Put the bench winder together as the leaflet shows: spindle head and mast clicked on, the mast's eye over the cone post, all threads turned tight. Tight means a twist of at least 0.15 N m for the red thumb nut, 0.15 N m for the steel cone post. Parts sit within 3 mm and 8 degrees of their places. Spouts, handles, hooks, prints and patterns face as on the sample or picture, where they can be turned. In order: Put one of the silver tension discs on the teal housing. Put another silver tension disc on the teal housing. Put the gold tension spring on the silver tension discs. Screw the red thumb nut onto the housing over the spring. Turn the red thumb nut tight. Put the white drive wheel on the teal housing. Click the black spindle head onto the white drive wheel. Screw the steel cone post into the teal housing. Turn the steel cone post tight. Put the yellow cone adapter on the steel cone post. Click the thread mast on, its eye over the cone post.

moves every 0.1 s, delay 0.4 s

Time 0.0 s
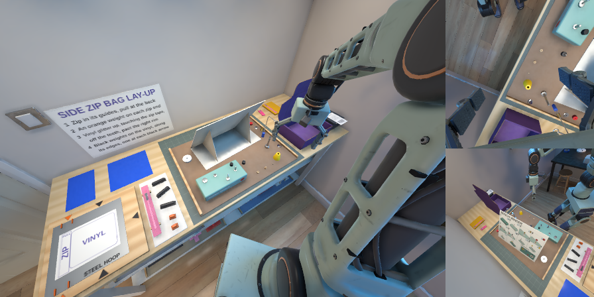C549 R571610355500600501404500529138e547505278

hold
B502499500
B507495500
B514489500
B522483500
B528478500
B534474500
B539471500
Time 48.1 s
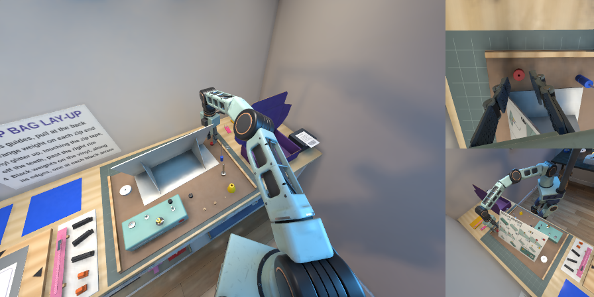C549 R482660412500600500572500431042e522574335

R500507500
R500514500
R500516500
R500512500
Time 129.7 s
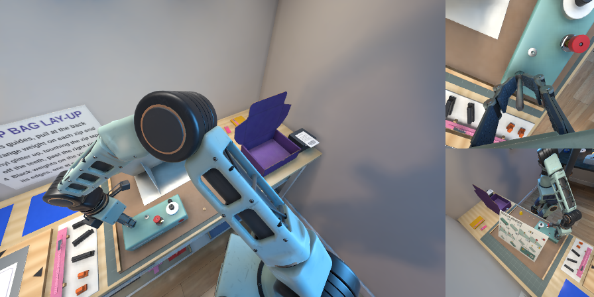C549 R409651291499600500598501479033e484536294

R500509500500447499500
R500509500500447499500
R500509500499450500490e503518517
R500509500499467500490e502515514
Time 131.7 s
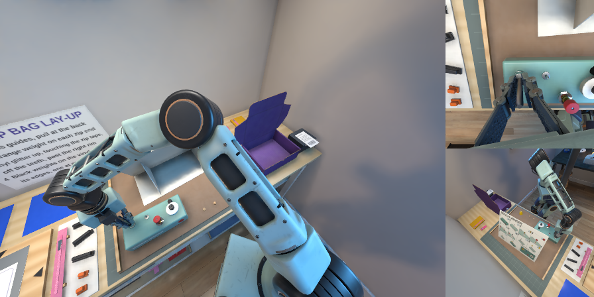C549 R409650291499600500570501572013e487542304

R500514500499520500500
R500514500500531499500
R500514500500545499500
R500514500499552500500
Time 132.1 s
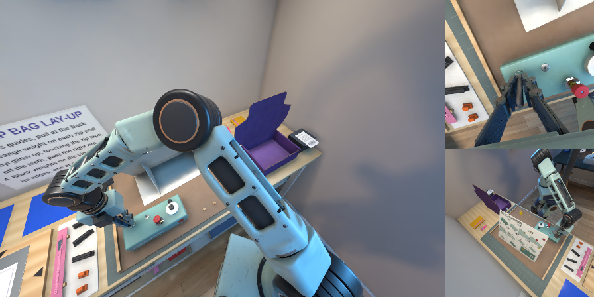C549 R409650291499600500591501542013e486540301

R500514500499553500500
R500514500500553499500
R500514500500552499500
R500514500500552499500
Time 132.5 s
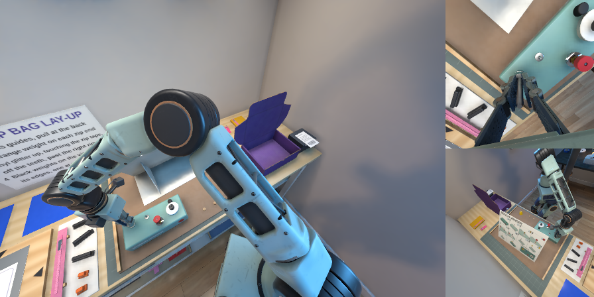C549 R409650291499600500600501491013e485537297

R500514500500552499500
R500514500500554500500
R500514500500553500500
R500514500500552499500
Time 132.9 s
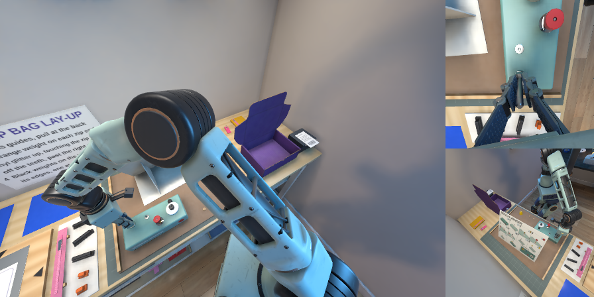C549 R409650291499600501571501430013e483534291

R500514500500553499500
R500514500500554500500
R500514500500552500500
R500514500500552499500
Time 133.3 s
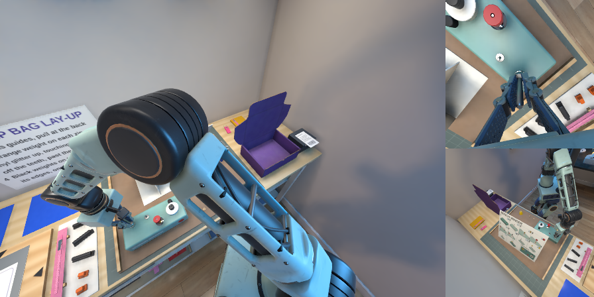C549 R409650291498600501501501400013e481531283

R500514500500553499500
R500514500500553500500
R500514500500553500500
R500514500500553499500
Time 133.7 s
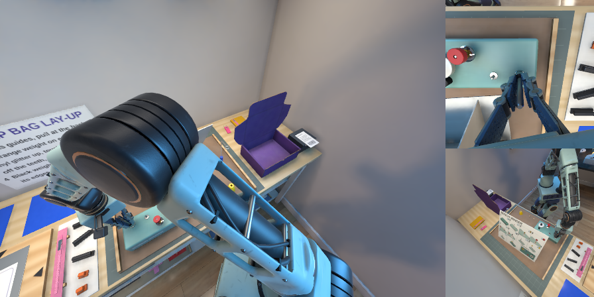C549 R409650291499600501424500435013e479530276

R500514500500553499500
R501514500500552500500
R501514500500553500500
R501514500500553499500
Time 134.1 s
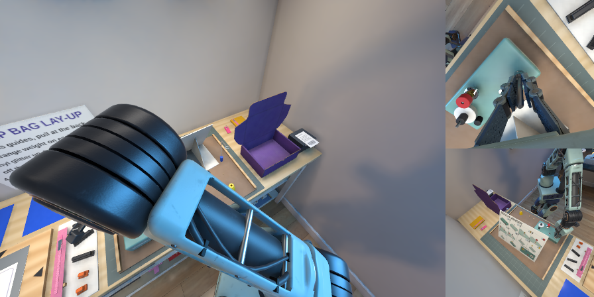C549 R409650291499600501400499508013e477529270

R500514500500553499500
R500514500500553499500
R500514500500553499500
R500514500500553499500
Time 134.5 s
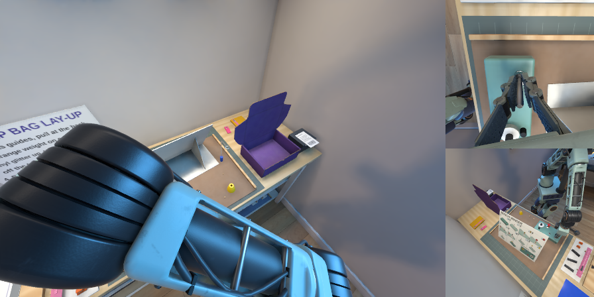C549 R409650291499600500435499576013e475529263

R500514500500550499524
R500514500500532499500
R500514500501514499500
hold
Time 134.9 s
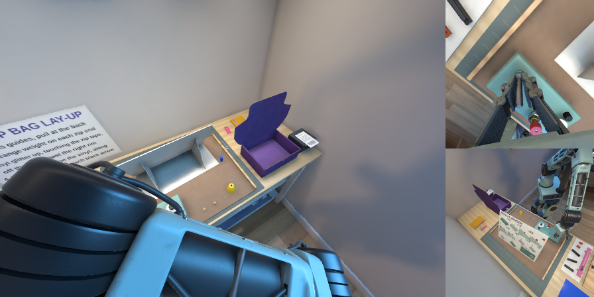C549 R409650291499600500507500600013e472531257

hold
hold
hold
hold
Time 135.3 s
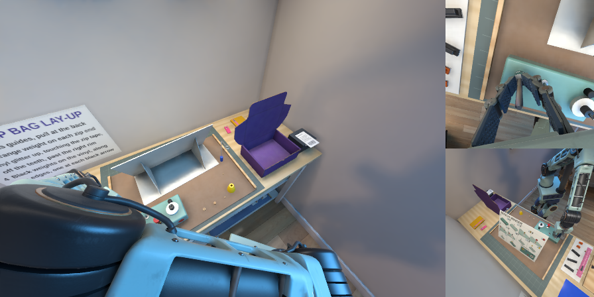C549 R409651291499600500545500589036e471532252

hold
hold
hold
R500509500500484500500
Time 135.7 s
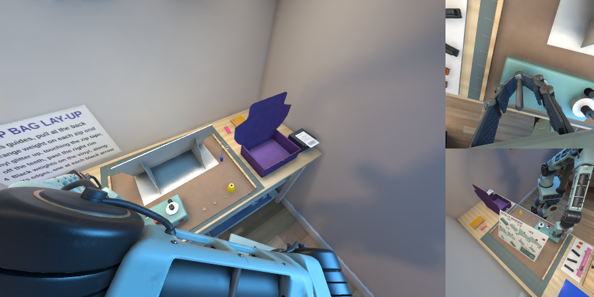C549 R409651291499600500545500589033e471532252

R500510500500468500500e498503503
R500510500499456499500e499503506
R500510500500449499500
R501510500500446499500
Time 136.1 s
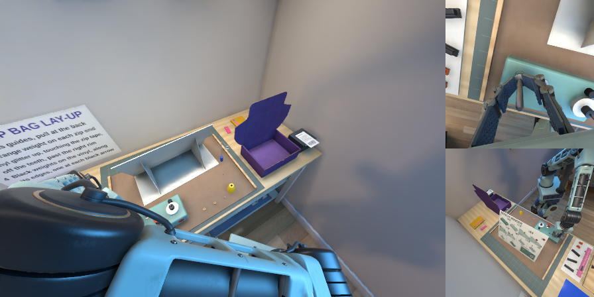C549 R409651291499600500543500590033e471532252

R501509500500445499500
R501510500499446499500
R501510500499446500500
R501510500499445500500
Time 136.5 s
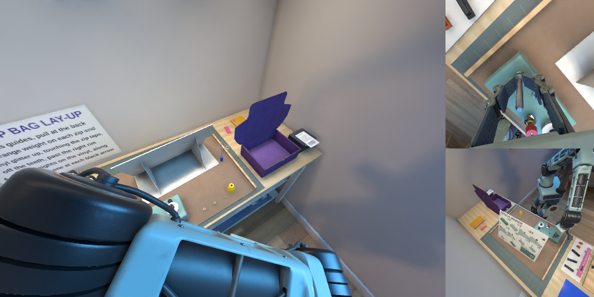C549 R409651290499600501478499598034e472532255

R501510500500445499500
R501510500500446499500
R501510500499446499500
R501510500499446499500
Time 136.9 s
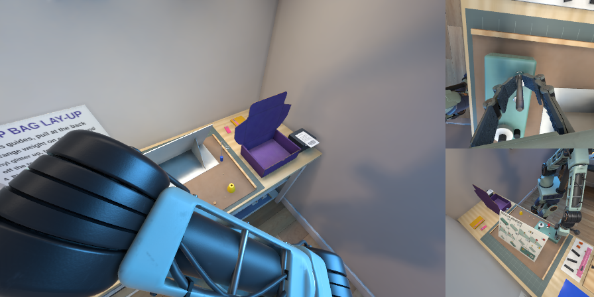C549 R409651290499600501415499552034e474530262

R501510500499445499500
R501510500500445500500
R500510500499445500500
R500510500499446499500
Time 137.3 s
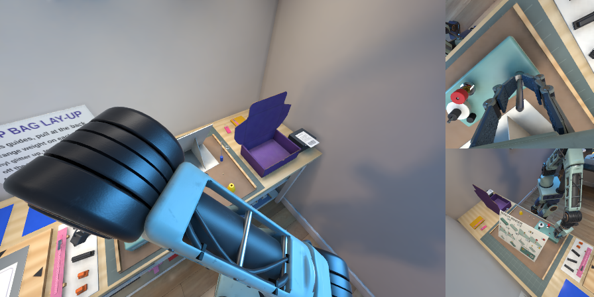C549 R409651291499600501401499486033e476529269

R500510500500445499500
R500510500500445499500
R500510500499446499500
R500510500499446499500
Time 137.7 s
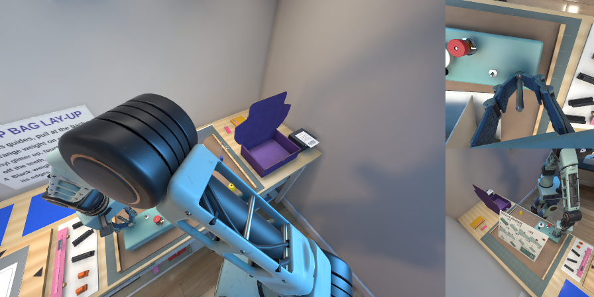C549 R409651291498600501450500414034e479530276

R500510500499445500500
R500510500499445500500
R500510500500445499500
R500510500500445499500
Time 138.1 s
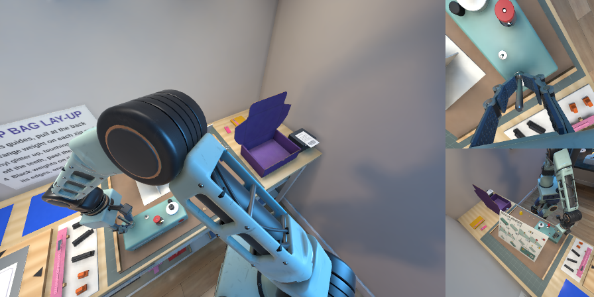C549 R409651291499600501517501401034e481531283

R500510500500446500500
R500510500499445500500
R500510500499445499500
R500510500500446499500
